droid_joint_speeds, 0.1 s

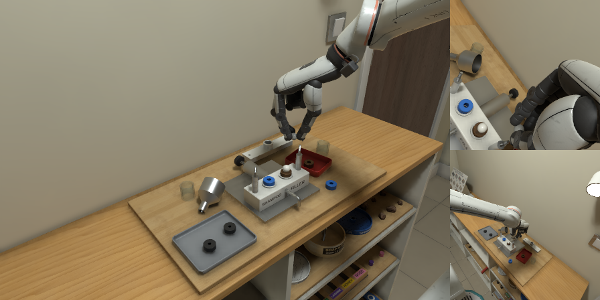R joints 19 -1 116 26 49 -81, 575 -61 168, 2 -1 -100, 90 43 1, 6, tips 21 51 177, 35 77 179, 9 79 177, -14 59 82, -30 59 75. Torso joints 504. Base. Camera 63 507 577, 70 -49 -52, -59 -81 -4

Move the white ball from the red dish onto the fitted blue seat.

[-0.34, -0.13, 0.26, 0.06, -0.35, 0.34, 1.00, 0.000, 0.000, 0.000, 0.000, 0.000, 0.000, 0.000, 0.000, 0.000, 0.000, 0.000, 0.000, 0.000, 0.000, 0.000, 0.000, 0.000, 0.000, 0.00]
